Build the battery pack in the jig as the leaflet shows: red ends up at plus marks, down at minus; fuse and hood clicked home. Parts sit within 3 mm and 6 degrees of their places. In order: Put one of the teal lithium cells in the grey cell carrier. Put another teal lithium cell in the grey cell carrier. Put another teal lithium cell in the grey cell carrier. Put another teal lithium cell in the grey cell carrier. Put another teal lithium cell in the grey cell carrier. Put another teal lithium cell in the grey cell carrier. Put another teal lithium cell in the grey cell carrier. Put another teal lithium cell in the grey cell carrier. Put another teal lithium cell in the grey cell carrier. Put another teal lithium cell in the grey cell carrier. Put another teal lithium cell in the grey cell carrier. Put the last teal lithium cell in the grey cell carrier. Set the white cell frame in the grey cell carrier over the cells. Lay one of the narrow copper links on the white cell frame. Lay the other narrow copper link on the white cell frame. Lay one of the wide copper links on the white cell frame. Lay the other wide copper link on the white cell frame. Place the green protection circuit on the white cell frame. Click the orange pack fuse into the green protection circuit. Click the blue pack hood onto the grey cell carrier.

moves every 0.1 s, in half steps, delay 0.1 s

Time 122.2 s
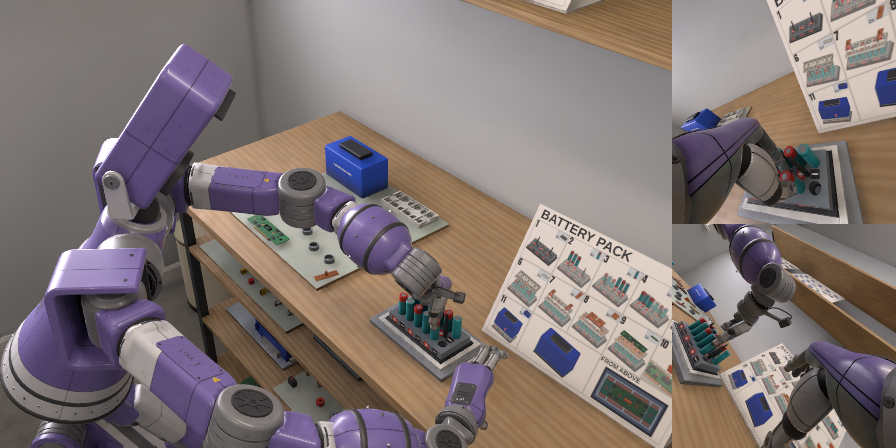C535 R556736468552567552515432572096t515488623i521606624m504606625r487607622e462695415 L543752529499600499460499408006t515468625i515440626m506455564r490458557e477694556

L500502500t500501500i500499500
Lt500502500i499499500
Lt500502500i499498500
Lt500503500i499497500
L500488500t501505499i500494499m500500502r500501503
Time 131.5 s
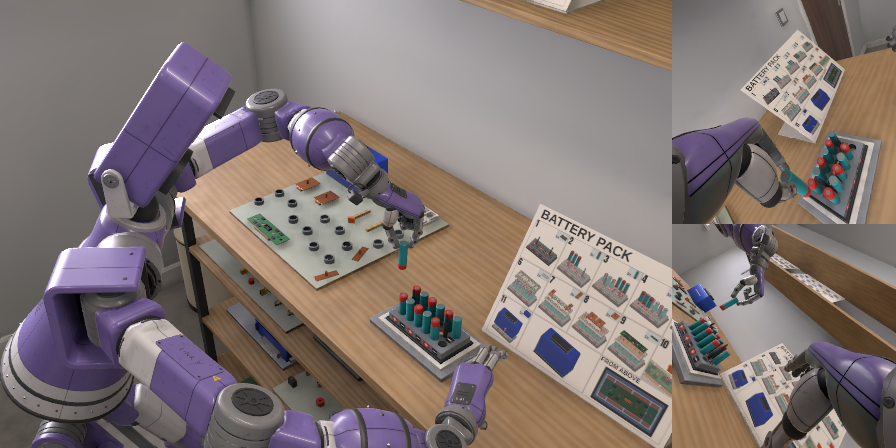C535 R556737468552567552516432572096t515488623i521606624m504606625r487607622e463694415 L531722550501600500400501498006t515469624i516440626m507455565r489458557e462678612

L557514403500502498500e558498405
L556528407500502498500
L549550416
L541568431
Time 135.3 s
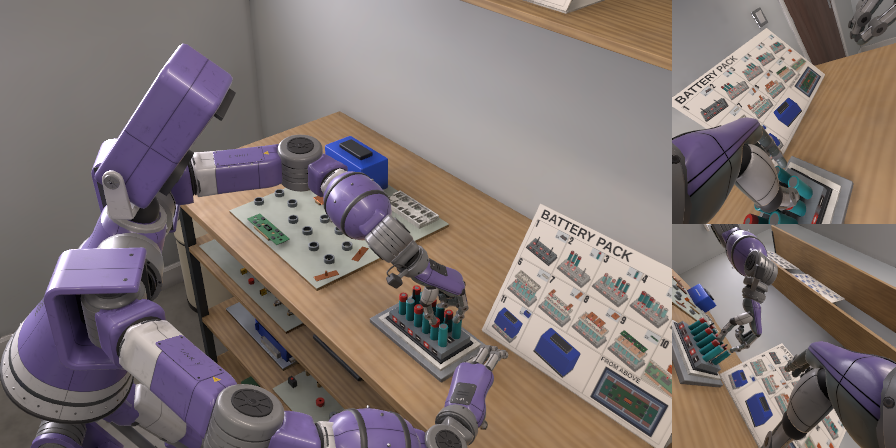C535 R556736468552567552515432572096t515488623i521606624m504606625r487607622e462695415 L546747524504600499400504499018t515476625i515430625m507457571r490460565e475691586

Lm500500502
L500498502t500502500i500497500m500499502
L500484514t500508500i500492500
L500472532t500513500i500487500e493478527
L497472563500496500500t501517500i500484500e485478548
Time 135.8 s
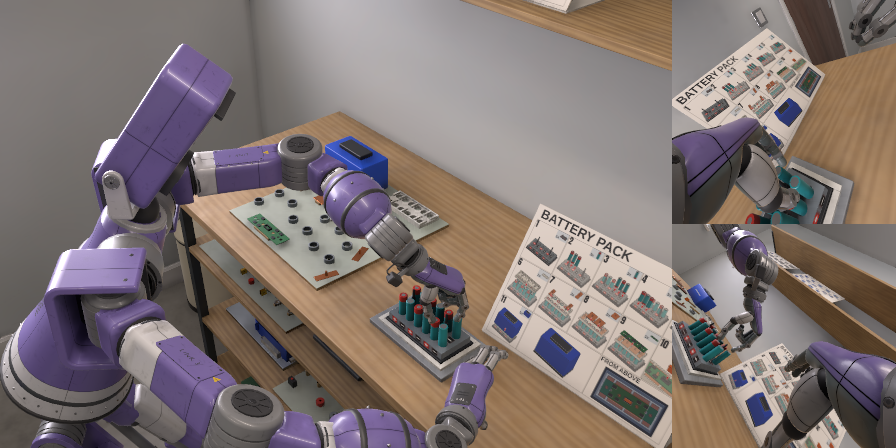C535 R556736468552567552515432572096t515488623i521606624m504606625r487607622e462695415 L546745526504600500400504499026t515481625i515424625m506457574r490460566e475688588

L496482589500490500500t500518500i500483500e477486565
L496492605500486500500t500516500i500485500e472492570
L494500609500484502500
L496502607500484502500
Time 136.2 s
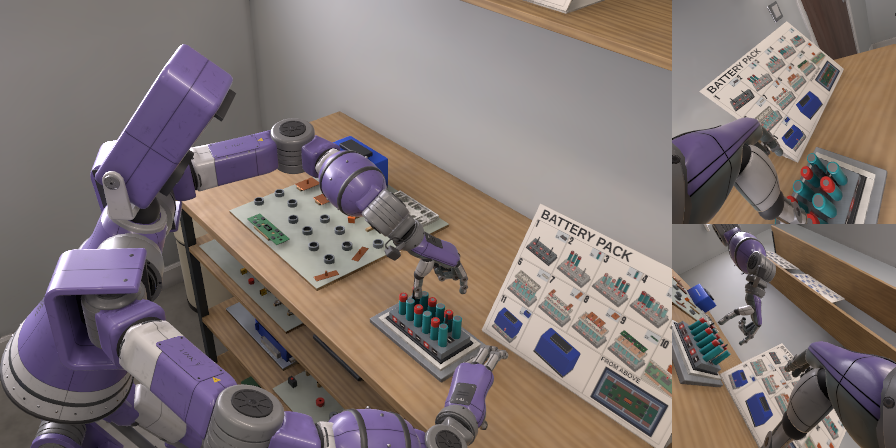C535 R556737468552567552515432572096t515488623i521606624m504606625r487607622e462695415 L546742542504600500400504493055t515501625i515405626m506456574r490460566e471687599

L496506607500484502500
L496508609500484502500e464502556
L494508607500484502500e462496553
L496508609500484502500
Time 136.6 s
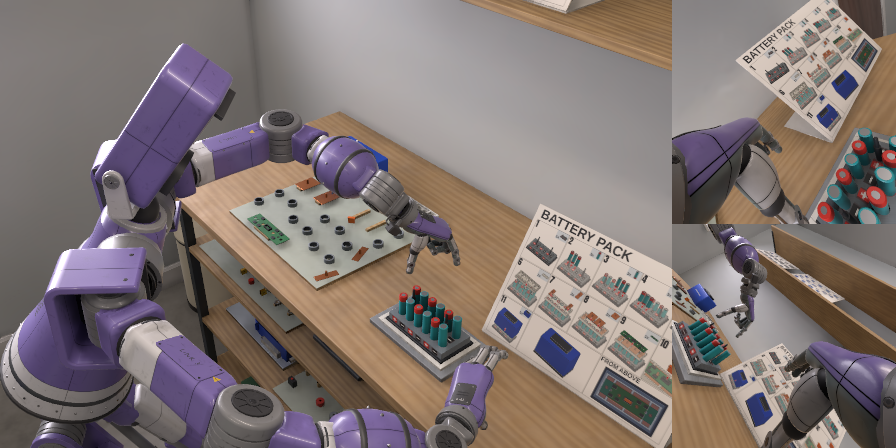C535 R556736468552567552515432572096t515488623i521606624m504606625r487607622e462695415 L545743564503600500402503481061t515505625i515401625m506456574r490460566e463687611

L496508609500484500500
L496512607500484502500
L496510607500484502500
L496510609500484500500e467500532
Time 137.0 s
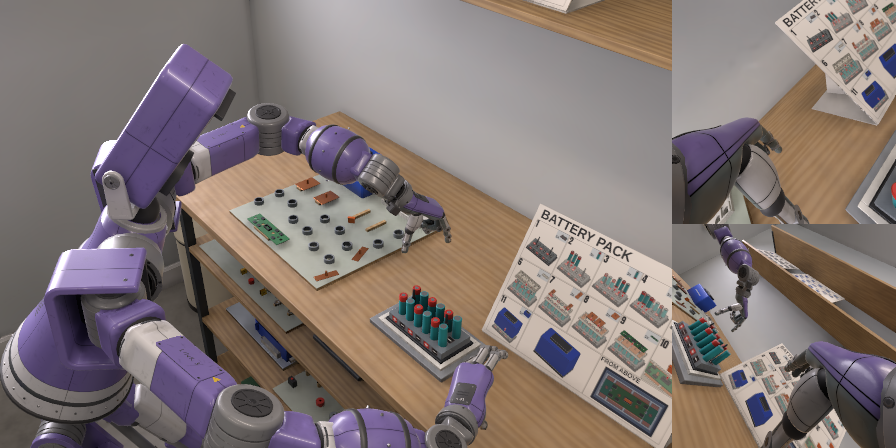C535 R556736468552567552515432572096t515488623i521606624m504606625r487607622e462695415 L543745587502600500405502470061t515505625i515401625m506456574r490460566e455688621

L494510609500484500500
L496508607500484502500
L496510611500484502500
L496512607500484500500
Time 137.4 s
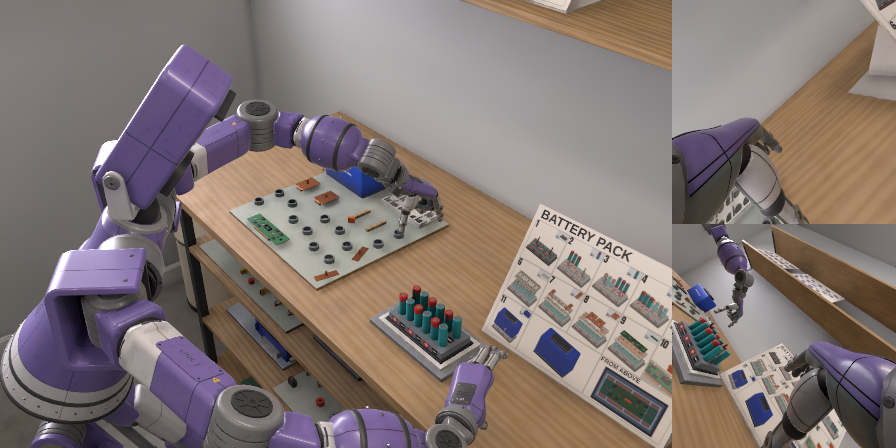C535 R556736468552567552515432572096t515488623i521606624m504606625r487607622e462695415 L542746610501600500409501459061t515505625i515401625m506456574r490460566e449689627

L496512605500484500500e483502512
L494514607500484500500e493500507
L496514607500484500500
L496522607500484502500
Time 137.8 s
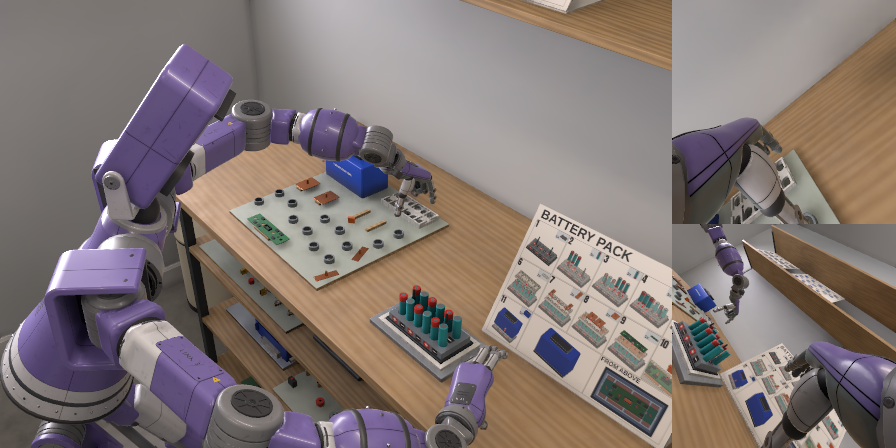C535 R556736468552567552515432572096t515488623i521606624m504606625r487607622e462695415 L541749632501600500414500449061t515505625i515401625m506456574r490460566e445690629

L497526601500486502500
L496530591
L498536569502498498500
L499536542
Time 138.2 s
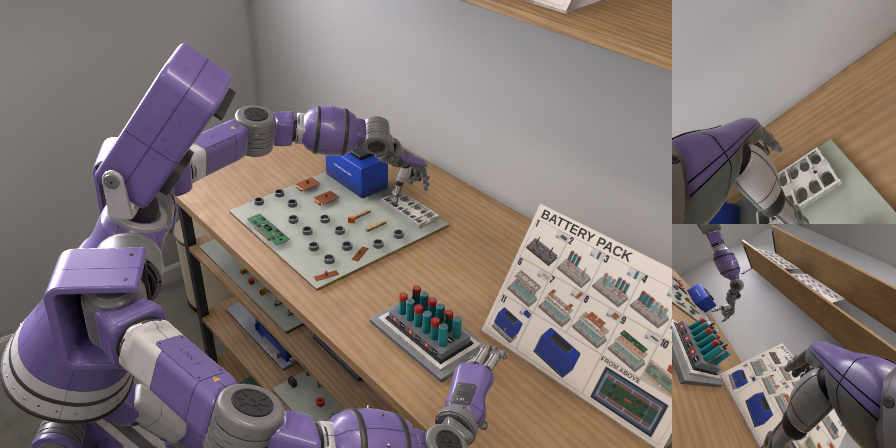C535 R556736468552567552515432572096t515488623i521606624m504606625r487607622e462695415 L540755655499600499419499442061t515505625i515401625m506456574r490460566e448695627

L500532516
L500518504
hold
hold
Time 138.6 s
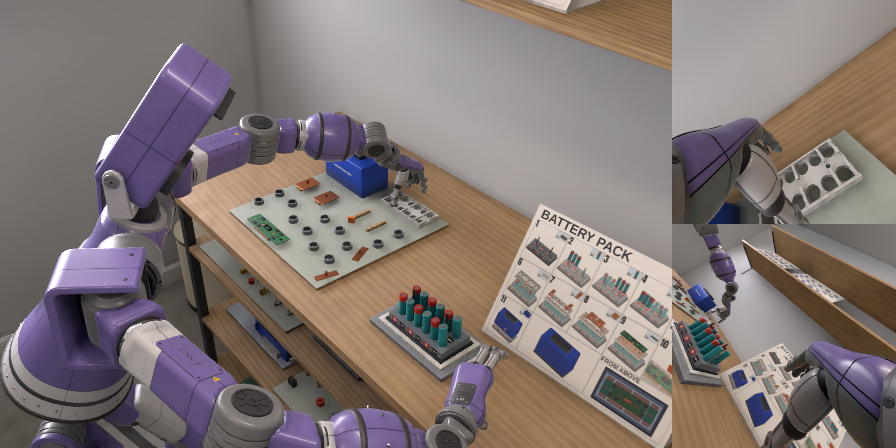C535 R556736468552567552516432572096t515488623i521606624m504606625r487607622e462695415 L540760659500600500419500442061t515505625i515401625m506456574r490460566e449698626

hold
L502516496t500496500i500505500
L503530494500498500500
L504534496t500497500i500504500
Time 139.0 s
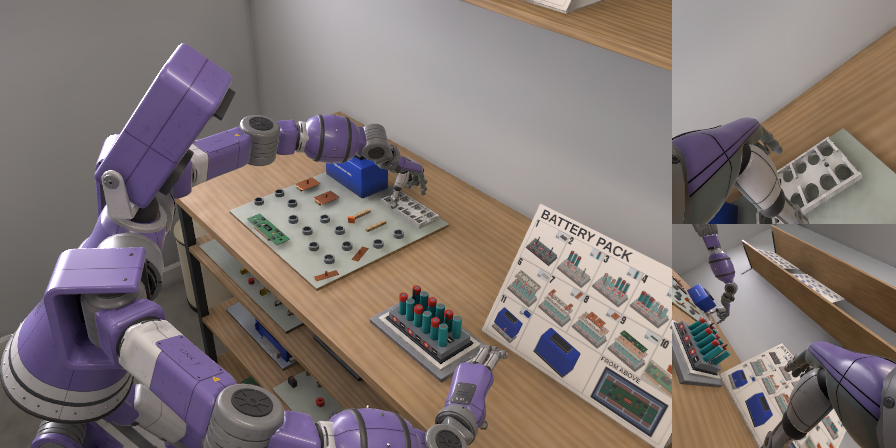C535 R556736468552567552515432572096t515488623i521606624m504606625r487607622e462695415 L540763658500600500419500442057t515503625i515405626m506456574r490460566e449698626

L502528498t500497500i500504500
L500518500t500497500i500504500
L500510500t500497500i500504500
Lt500497500i500504500
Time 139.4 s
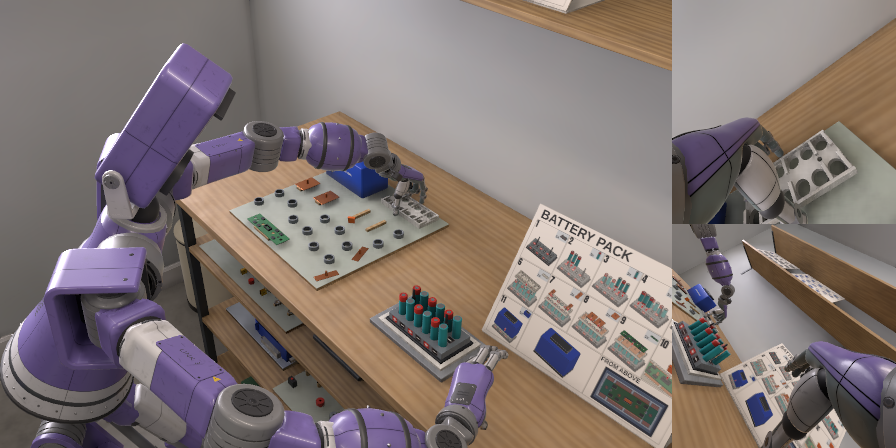C535 R556736468552567552515432572096t515488623i521606624m504606625r487607622e462695415 L541767658500600500419500441051t515499625i515410626m506456574r490460566e450701624

Lt500497500i500504500
Li500504500
Lt500497500i500504500
Li500499500
Lt500501500i500500499
Lt500493500i500509500m500500499r500500499
L500498500t501484500i501517499m500500497r500500497
L500484498t501478499i502522498
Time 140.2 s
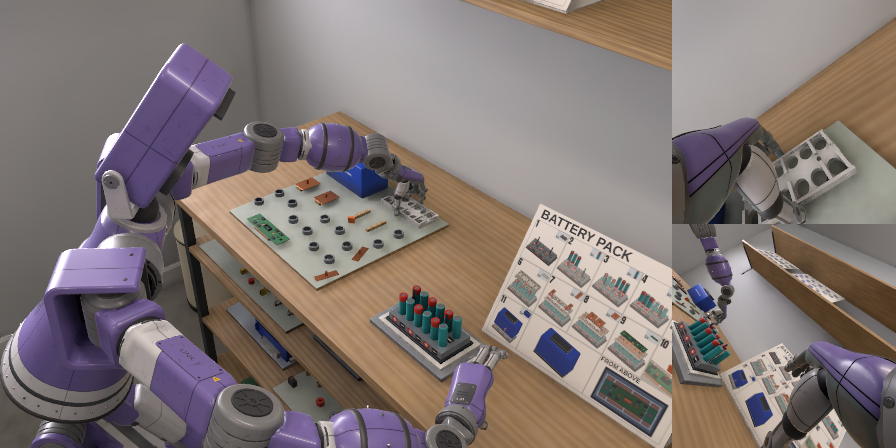C535 R556736468552567552515432572096t515488623i521606624m504606625r487607622e462695415 L541768658500600500419500441044t515495625i515416625m506456573r490460565e451701624

L501466490i502520498m500500497r500500497
L500452462t501477498i502522497m500500497r500500497e482464522
L499452434m500500497r500500497e480460522
L498454410m500500497r500500497
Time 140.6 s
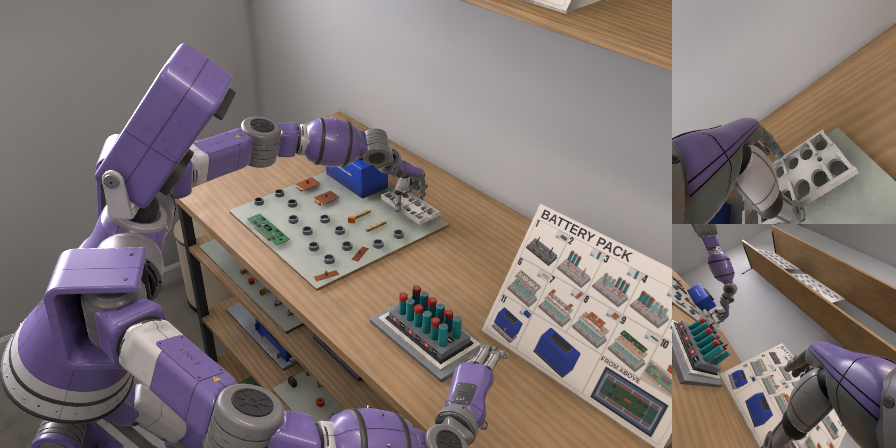C535 R556736468552567552515432572096t515488623i521606624m504606625r487607622e462695415 L541762655500600500419500441042t515494625i515417625m506456570r490460562e449698626

L501460399
L500468395500500502500t501478498m500500497r500499497
L500470393
L500472391m500500497e517482488
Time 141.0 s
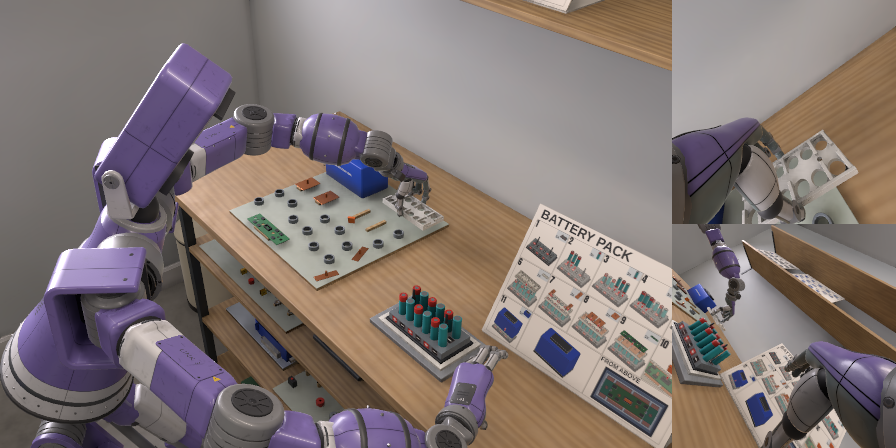C535 R556736468552567552515432572096t515488623i521606624m504606625r487607622e462695415 L541754635500600501419501441042t515494625i515417625m506456566r490459558e446692628

L500472389m500499498r500499499e522480483
L500476391e530484477
L500478391e533490472
L502476389e535490468
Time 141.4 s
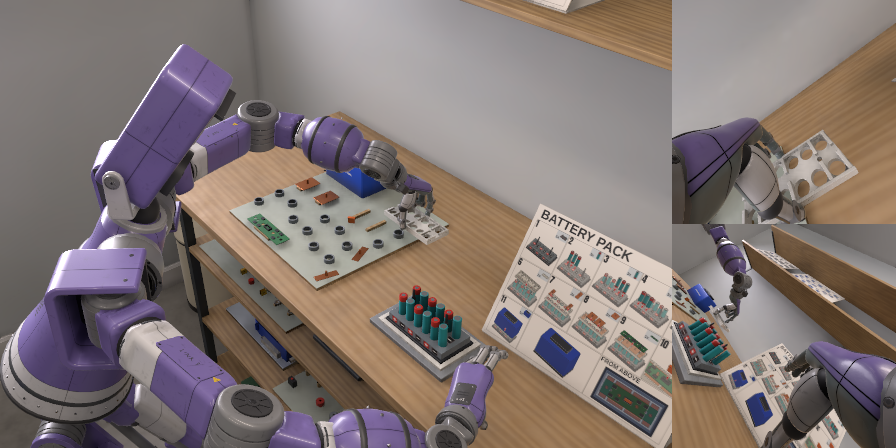C535 R556736468552567552515432572096t515488623i521606624m504606625r487607622e462695415 L541748610500600501419501441043t515494625i515417625m506455563r490458556e452688624

L500476391e536490464
L500476393e539486457
L500476391e539486453
L500478391e540486447
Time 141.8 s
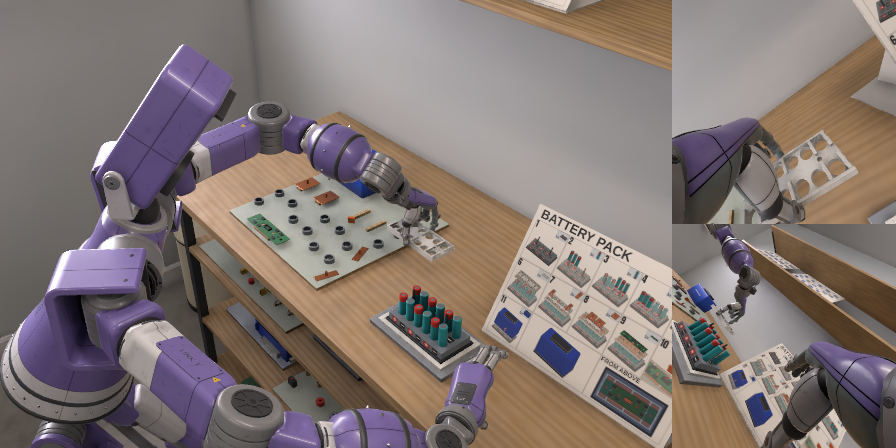C535 R556736468552567552515432572096t515488623i521606624m504606625r487607622e462695415 L541743590500600500419500441043t515494625i515417625m506455563r490458556e458686618

L500478391e542488441
L500482389e541488435
L500484389
L500486391
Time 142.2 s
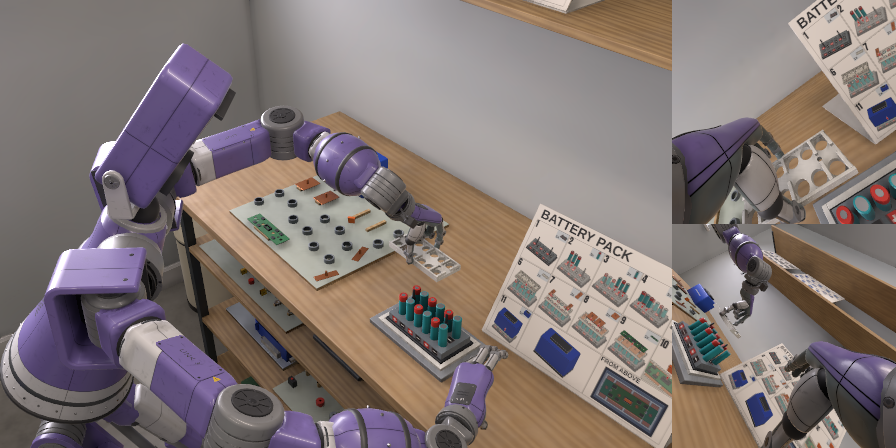C535 R556736468552567552515432572096t515488623i521606624m504606625r487607622e462695415 L541739567500600500419500441043t515494625i515417625m506455563r490458556e467684606

L500494393
L499508405e526502431
L499520424
L499528458
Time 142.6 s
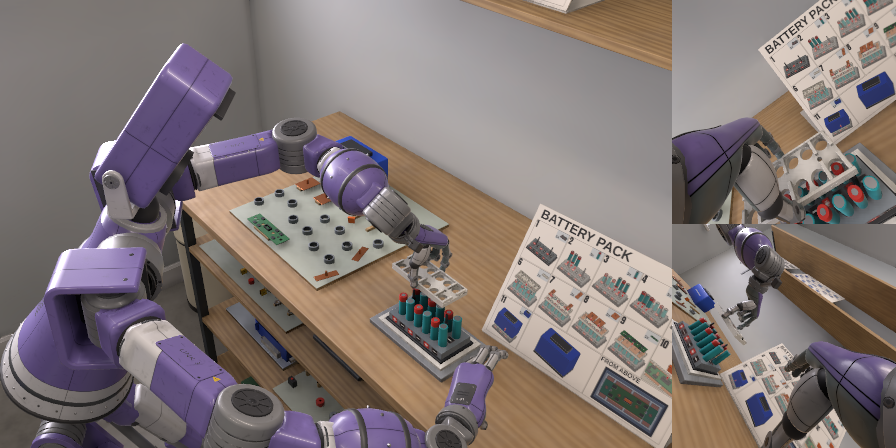C535 R556737468552567552516432572096t515488623i521606624m504606625r487607622e462695415 L541739544500600500419500441043t515494625i515417625m506455563r490458556e475684588

L500528484
L500520502
hold
hold
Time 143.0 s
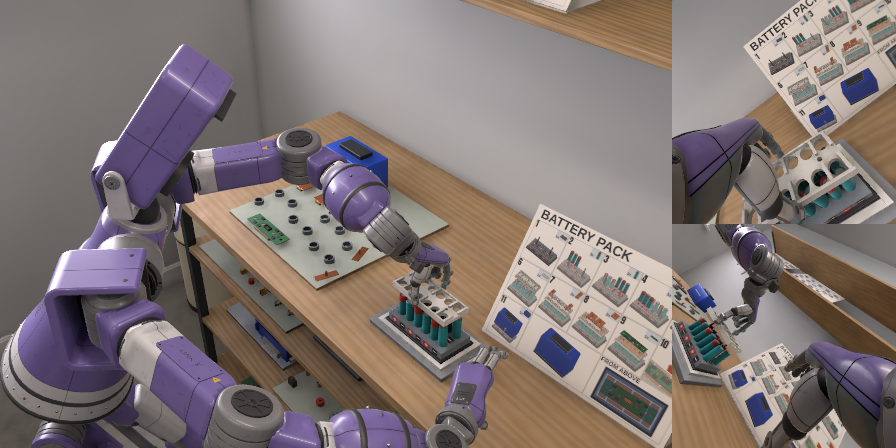C535 R556736468552567552515432572096t515488623i521606624m504606625r487607622e462695415 L541743540500600500419500441043t515494625i515417625m506455563r490458556e475687586

hold
L500504500498498498500
L502508500
L502512498500498498500
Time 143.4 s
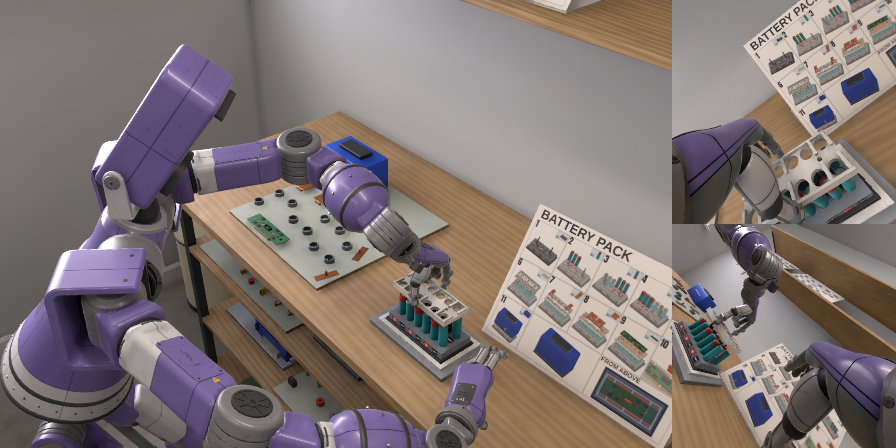C535 R556736468552567552515432572096t515488623i521606624m504606625r487607622e462695415 L541744540500600500420500441043t515494625i515417625m506455563r490458556e475687586

L500516498
L498518500
L500518500
L500516500
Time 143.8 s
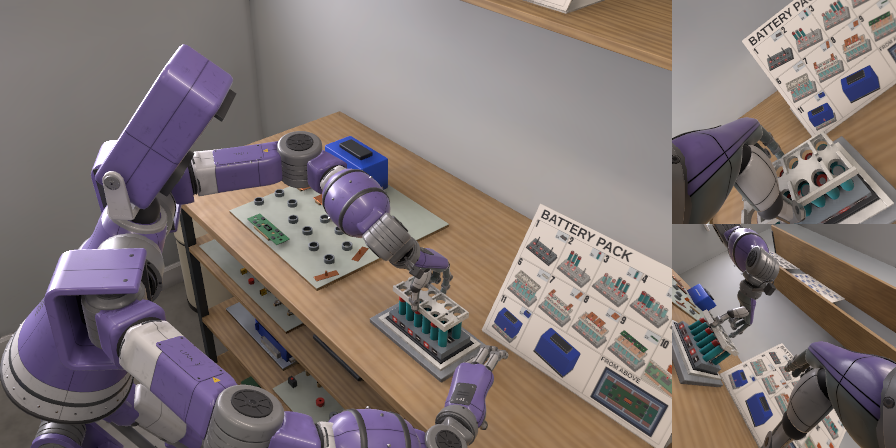C535 R556736468552567552515432572096t515488623i521606624m504606625r487607622e462695415 L541747540501600500420501440043t515494625i515417625m506455563r490458556e475689586

L500516500
L500512500
Lt502478498r499499499
hold
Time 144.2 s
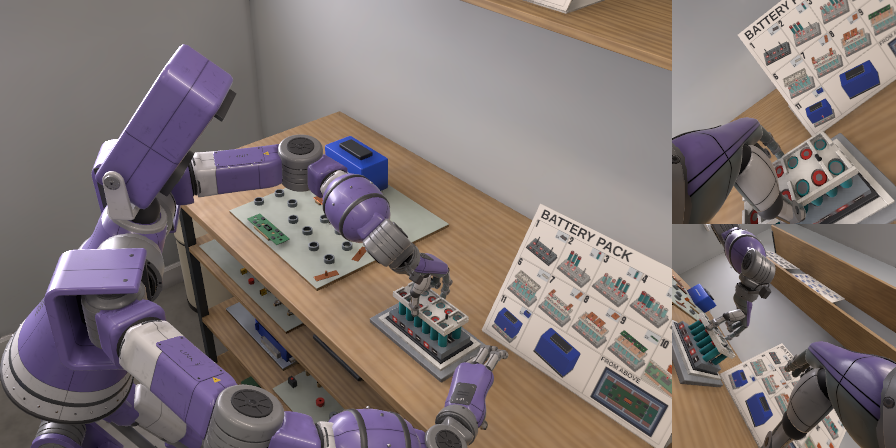C535 R556736468552567552515432572096t515488623i521606624m504606625r487607622e462695415 L541750540501600500420501440043t515494625i515417625m506455563r490458556e475691585

L500498500
Lt502483499i501516498
L500500500t500494500i500506500
L500502500t500501500i500499500
Lt500501500i500499500
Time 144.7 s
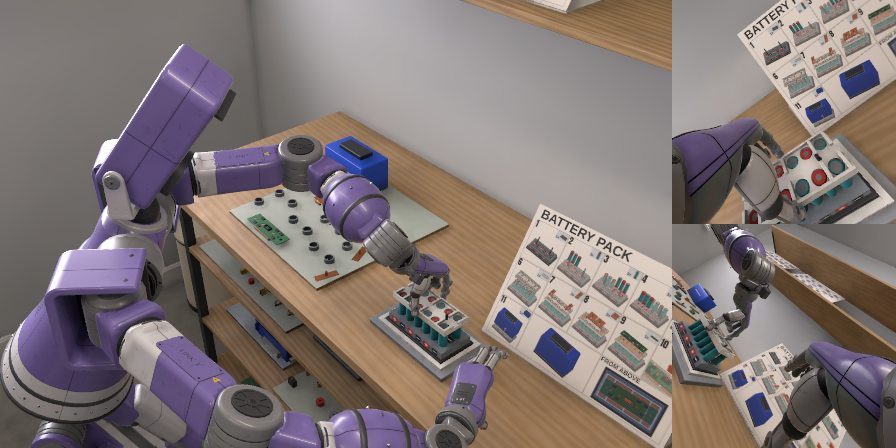C535 R556736468552567552515432572096t515488623i521606624m504606625r487607622e462695415 L541750540501600500420501440044t515494625i515416625m506455563r489457555e475691585

Lt500502500i500499500
Lt500502500i500498500
Lt500505500i500493500m500500502r500501502
Lt500505500i500492500m500501505r501502506
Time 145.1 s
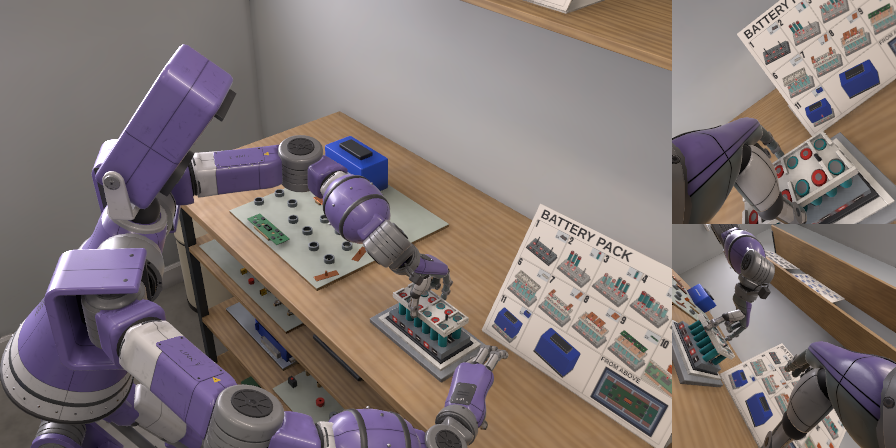C535 R556736468552567552515432572096t515488623i521606624m504606625r487607622e462695415 L541750540501600500420501440047t515497625i515414625m506455563r489457555e475691585

Lt500503500m500502507r501503507
L500494500m500501507r500502506
L500486500t500499500m500500505r500500505
L500476500m500499503r500500503
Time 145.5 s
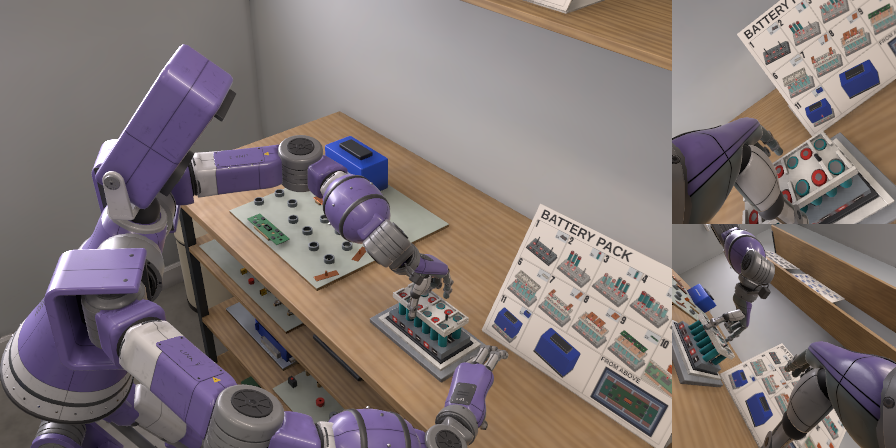C535 R556736468552567552515432572096t515488623i521606624m504606625r487607622e462695415 L541750540501600500420501440055t515501625i515406625m506457571r490460563e475691585

L500470500e500478500
L500478500m500500501r500500501
hold
hold
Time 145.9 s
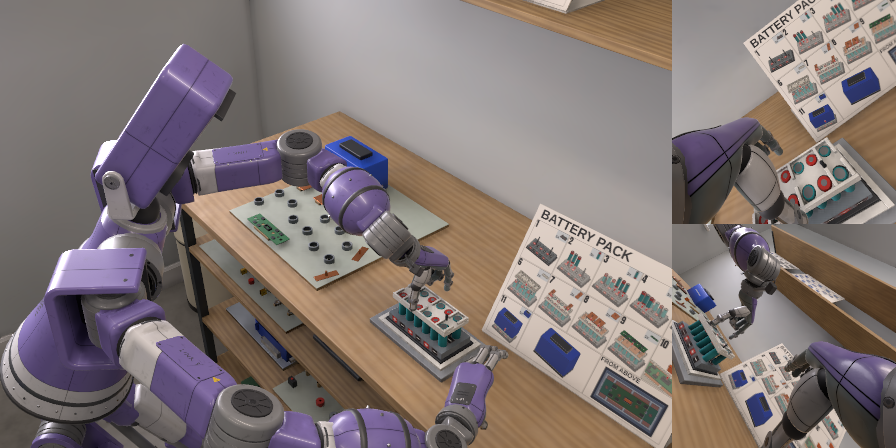C535 R556736468552567552515432572096t515488623i521606624m504606625r487607622e462695415 L541745540501600500420501440054t515500625i515406625m506456574r490460566e475687586

hold
L494486515t500498500i500502500
L483474532500498500500t500493500i500508500
L471476562500492500500t500489500i500512500
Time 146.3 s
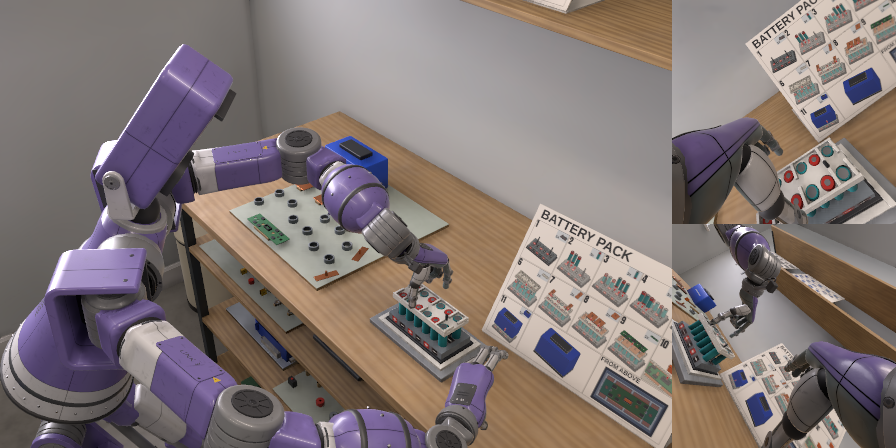C535 R556737468552567552515432572096t515488623i521606624m504606625r487607622e462695415 L540743542501600500420501440052t515499625i515408625m506457574r490460566e475687587

L459492585500486502500t500489500i500512500
L453504602500482502500t500490500i500511500e463492583
L453512602500480502500t500490500i500512500
L451516604500480500500t500491500i500512500
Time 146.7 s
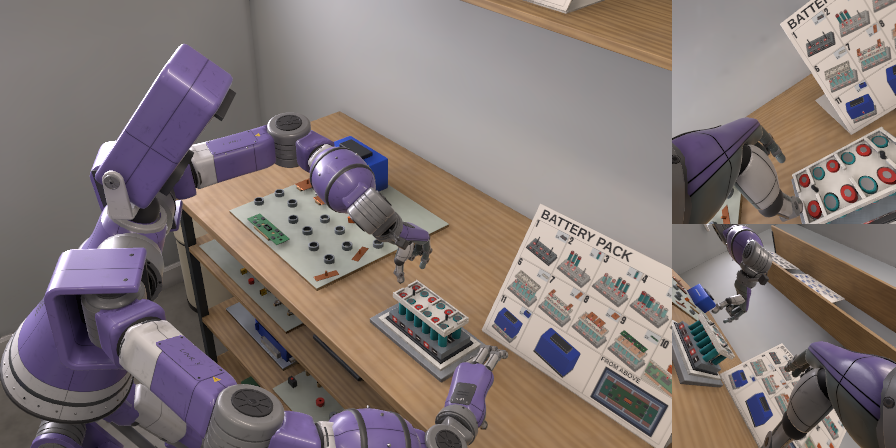C535 R556736468552567552515432572096t515488623i521606624m504606625r487607622e462695415 L531742562501600500428501431028t515484625i515425626m506457574r490460566e467685605

L449520602500480502500t500491500i500506500
L451520600500480502500t500498500
L453522600500482502500t501495499i501508499r500500499e443506565
L453526600500482502500t500498500i500503500r500501500e440504561
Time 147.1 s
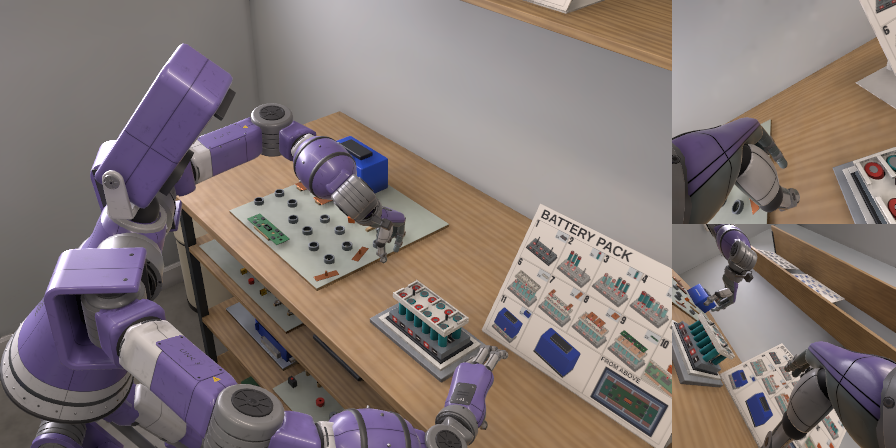C535 R556736468552567552515432572096t515488623i521606624m504606625r487607622e462695415 L521746580501600500437500422019t515477625i515431626m506457574r490460566e459687617

L453528600500482502500t500497499i500503499r500500501e440508555
L453534600500480502500t501489498i501509498m500500498r500500498e434514554
L456534594500482500500t500499500i499500500m500500501r500499500e437512545
L461542583502488500500t500495499i500504499m500500499r500500499e444514537
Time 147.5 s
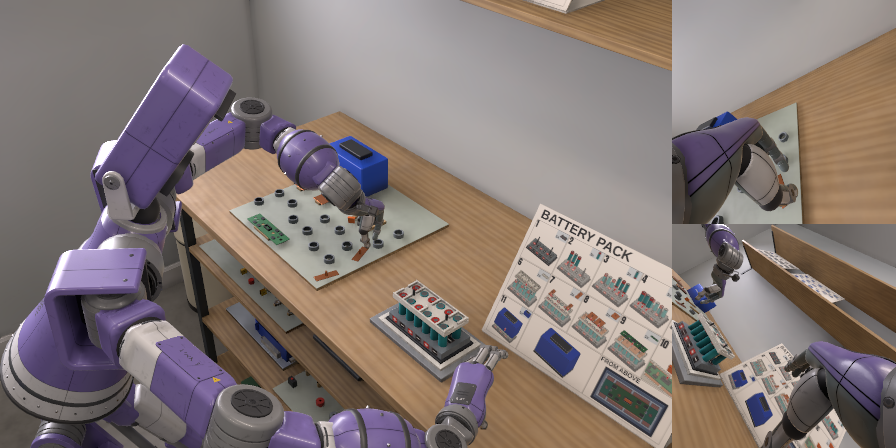C535 R556736468552567552515432572096t515488623i521606624m504606625r487607622e462695415 L512752601500600499448500415006t516470623i516440624m506457573r490460565e445689629

L469546564502494500500t499503501i499494501m500500501r500500501e457516525
L484540536
L492536515
L498522504
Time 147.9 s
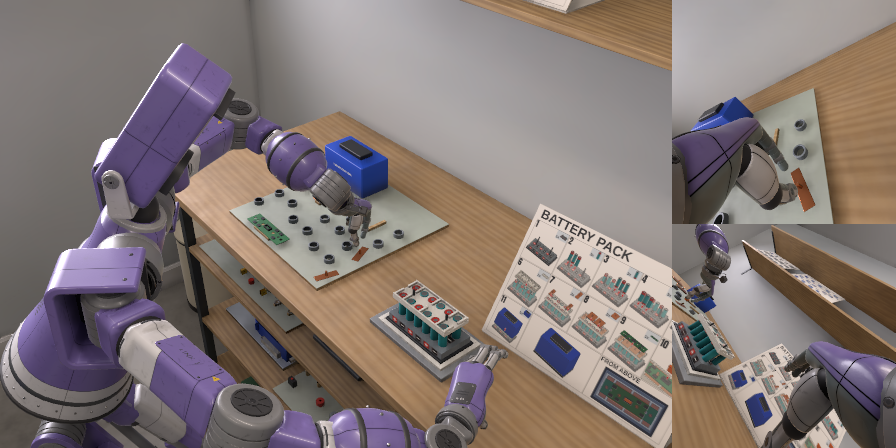C535 R556736468552567552515432572096t515488623i521606624m504606625r487607622e462694415 L506761612500600500451500413011t515472624i515435625m506457574r490460566e436692635

Lt500501500
hold
hold
L502510496500498502500t500497500i500502500
L504522496t500495500i500504500
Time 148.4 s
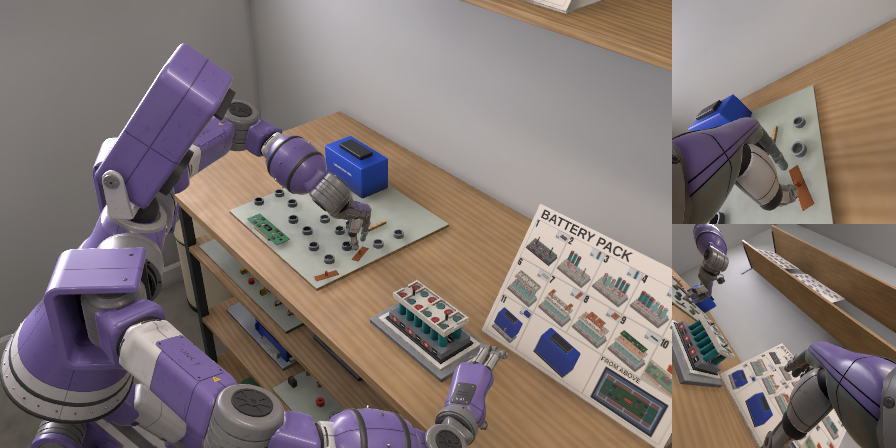C535 R556736468552567552515432572096t515488623i521606624m504606625r487607622e462695415 L506763612500600500452500412011t515472624i515435625m506457574r490460566e436693635

L502524496i500504500
L502520500t500496500i500505500
L500512500t500496500i501505500
L500508500i501505500
